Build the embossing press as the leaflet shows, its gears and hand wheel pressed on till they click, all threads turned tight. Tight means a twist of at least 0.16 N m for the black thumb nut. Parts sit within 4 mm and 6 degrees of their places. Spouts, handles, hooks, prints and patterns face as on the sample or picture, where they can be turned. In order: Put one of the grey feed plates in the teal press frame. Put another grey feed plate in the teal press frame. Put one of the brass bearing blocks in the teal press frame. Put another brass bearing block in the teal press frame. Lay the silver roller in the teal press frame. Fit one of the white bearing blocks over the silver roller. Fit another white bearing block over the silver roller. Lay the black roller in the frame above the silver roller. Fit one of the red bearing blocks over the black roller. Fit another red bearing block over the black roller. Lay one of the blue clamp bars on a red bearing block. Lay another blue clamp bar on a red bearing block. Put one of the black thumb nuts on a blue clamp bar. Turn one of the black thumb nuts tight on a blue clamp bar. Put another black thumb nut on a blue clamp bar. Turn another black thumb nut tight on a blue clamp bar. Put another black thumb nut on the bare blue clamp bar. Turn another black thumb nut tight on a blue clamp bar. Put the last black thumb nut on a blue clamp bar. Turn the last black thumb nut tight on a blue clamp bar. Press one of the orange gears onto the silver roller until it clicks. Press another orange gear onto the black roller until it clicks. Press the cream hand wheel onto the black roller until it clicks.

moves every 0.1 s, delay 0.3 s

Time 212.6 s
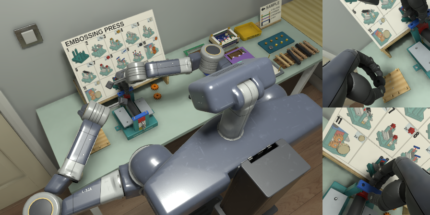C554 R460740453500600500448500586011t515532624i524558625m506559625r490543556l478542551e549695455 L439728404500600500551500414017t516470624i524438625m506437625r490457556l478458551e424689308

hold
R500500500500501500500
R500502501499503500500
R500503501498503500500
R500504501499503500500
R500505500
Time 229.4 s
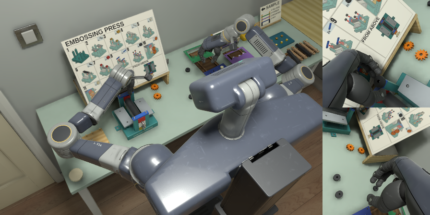C554 R554728488500600500403500523022t515528624i524565625m506566625r490540566l478540559e635708441 L466742457500600500510500401030t515476624i524431625m506431625r490460566l479460559e426693364

L500499499500448500500e532497541
L500501498499448500500
Re500500501 L500501498499448500500e537499536
L500501497499461500500e528493524
L500499498500483500500
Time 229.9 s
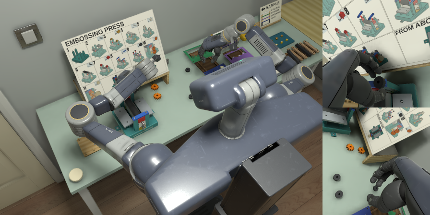C554 R554728488500600500403500523022t515528624i524565625m506566625r490540566l478540559e635708441 L466742457500600501586500449030t515476624i524431625m506431625r490460566l479460559e438690383

L500499498500496500500
hold
Lt500499500
Lt500495500i500504500m500504500
Le501494500
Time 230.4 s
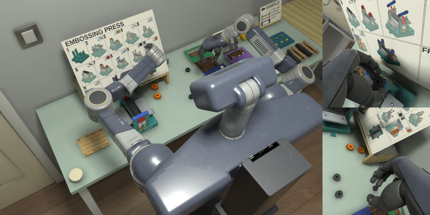C554 R554728488500600500403500523022t515528624i524565625m506566625r490540566l478540559e636708441 L466742457500600500600500502030t515476624i524431625m506431625r490460566l479460559e449689393

L500500499500501500500t500495500i500505500m500504500
Lt501500500i500505500m500504500e501492500
L499499498500506500500t500501500i500505500m500504500
L499499498500513500500t500499500i500501500m500499500
L500499498500525499500t501483496i499506498m500505498r500500499l500500499
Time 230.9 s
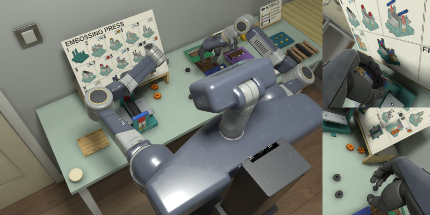C554 R554728488500600500403500523022t515528624i524565625m506566625r490540566l478540559e635708441 L466743457500600500600500501022t515472625i524435625m506435625r490460566l479460559e449687394

L500499499500537499500t503470489i498512496m499511495r500500497l500500497e475492476
L499499499501543500500t503464484i497518493m499516492e471497470
L498499498501544500500r500500497l501500498
L498499499500545500500t501466484i497519492m500516492r500500497l501499498
L498499500500545500500t499466484m500516493l501499498e475506464
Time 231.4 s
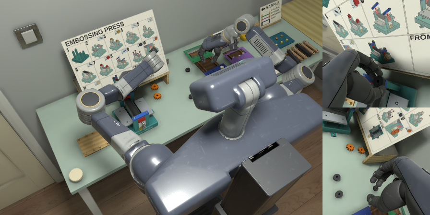C554 R554728488500600500403500523022t515528624i524565625m506566625r490540566l478540559e635708441 L466743457500600499594500465018t516470624i524437626m506437625r490460564l479460558e442684387

L498499500501545500500t496466485r500500497l500500498
L499499500501544499500t494466484i497518493m500514494l500500498e483510469
L500499500501540499500m500512495r500499497l500500498
L500499500501534500500
L500498500501524500500t492466484l500499498
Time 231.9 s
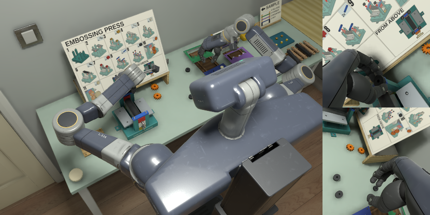C554 R554728488500600500403500523022t515528624i524565625m506566625r490540566l478540559e635708441 L466743457499600499536500407014t522469624i524438625m505441624r490460560l479460554e428686369

L500498500501512500500
Lt488466484i497520492m501510495r499499499
hold
Lt486466484r500499499
L500499500500506500500i496518493r500498499
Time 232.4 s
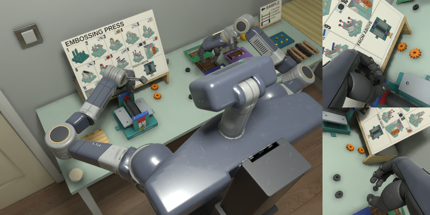C554 R554728488500600500403500523022t515528624i524565625m506566625r490540566l478540559e636708441 L466743457500600500485500401013t524468624i524437625m504443624r490459557l478459551e425692361

L500499500500517500500
L500499500500526501500t485467483
L500499501500531501500e504513508
L501499501500526500500
L501498501500514500500
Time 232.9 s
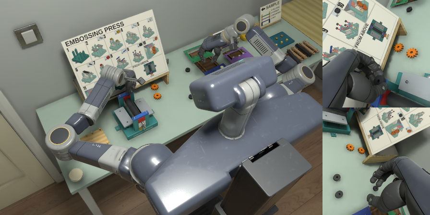C554 R554728488500600500403500523022t515528624i524565625m506566625r490540566l478540559e636708441 L466743457501600500474500404012t524467624i526438625m504442624r490457556l478459551e425694361

hold
hold
R499504502t500496500i500504500m500504500 Lt490474489i496514495m501508496
R496509507t500492500i500508500m500507500 Lt495491498i499505499m501503499
R491516514 Lt500501500i500499500m500499500
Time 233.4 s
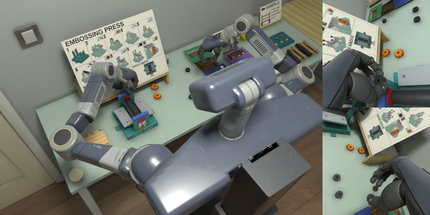C554 R554728488500600500403500523022t515528624i524565625m506566625r490540566l478540559e635708441 L466743457501600500443500418012t525467624i526438625m504443624r490457556l478459551e426698364

R487523520 Lt498502500i501498500m500497500
R483531527i500501500 L501498499t497503500i500497500m499495500
R479536532e474509516 L500496498t497503500i500496500m500495501
R477539534e471508517 L499491498t492507500i499494500m501490501r500502504l500500503
R478539534501501500500e468509516 L498486496t490507500i498495500r500501503l500501503
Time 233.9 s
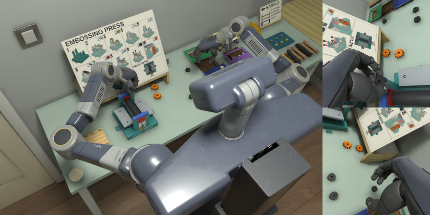C554 R550735494500600500403500523037t515521624i524573625m506572625r490540566l478540559e631711444 L466743458500600500443500418016t528470624i526436625m504442624r490457556l478459551e426698364

R481538530e469511513 L493482491t492504500m502494500r500502506l501502506
R484535524e472509510 L486479484500499500500r500501504
R489530516 L478481475500498500500r500500504l500500503
R493522509 L470485467500498500500m500499501r500500502l500500502
R497514504 L464491461500498500500r500500502l500500502e490502460
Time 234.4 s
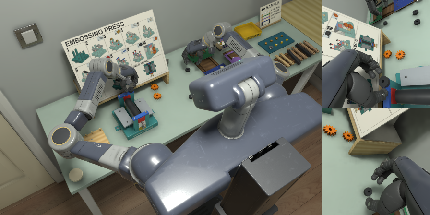C554 R539756512500600499403501524037t515520624i524573625m506573625r490540566l478540559e615716452 L464737457500600500443500418033t517478624i524429626m505430625r490459560l478460555e425695363

R499507501 L461495458500498500500t499499500r500500502e492502457
R500502500 L459497456499498500500r500500502e495503456
L459498456499498500500r500501501e498505459
L459498457499498500500e501507461
L459497457499498500500e503505464
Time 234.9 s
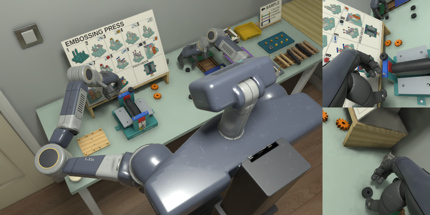C554 R535768518500600500403500524037t515520624i524573625m506573625r490540566l478540559e608720454 L447730439500600501446501416034t516478624i524429626m506429626r490459565l478461559e420695343

L460497457500498500500e505504466
L462498459500498500500e505502472
L467498464499498500500
L473498471
L482498481500499500500
